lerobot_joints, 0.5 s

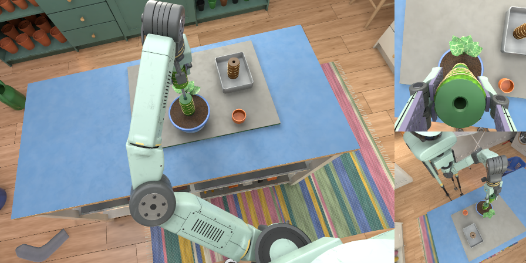R joints -51 119 65 76 72 106 150, 767 49 325, 25 -2 -97, -9 -100 0, 46. Torso joints 612. Base. Camera 323 104 899, 39 -6 -92, -38 -92 -10
{"j1.pos": -51.3, "j2.pos": 119.4, "j3.pos": 65.2, "j4.pos": 76.1, "j5.pos": 72.1, "j6.pos": 106.1, "j7.pos": 150.4, "grip.pos": 39, "t1.pos": 611.7, "forward.pos": 0.0, "left.pos": 0.0, "turn_left.pos": 0.0}

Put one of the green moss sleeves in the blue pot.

{"j1.pos": -55.3, "j2.pos": 112.7, "j3.pos": 67.4, "j4.pos": 87.8, "j5.pos": 74.8, "j6.pos": 99.9, "j7.pos": 146.3, "grip.pos": 34, "t1.pos": 611.8, "forward.pos": -0.1, "left.pos": 0.0, "turn_left.pos": 0.0}
